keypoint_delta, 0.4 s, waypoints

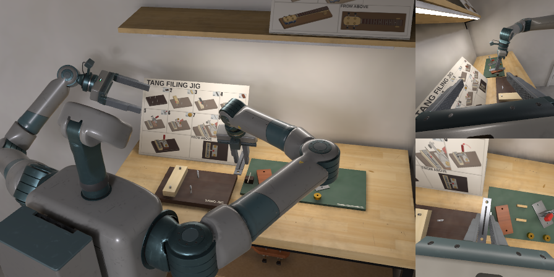R 61 1008 1380, 10 94 34, 96 0 -27, 25. L -274 810 1496, 94 34 -8, -11 8 -99, 128. Base. Camera 1114, -3 55 83, 100 6 0

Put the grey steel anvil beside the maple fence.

R335490495523499495474499508 L500500500500500500500500500 B500500500
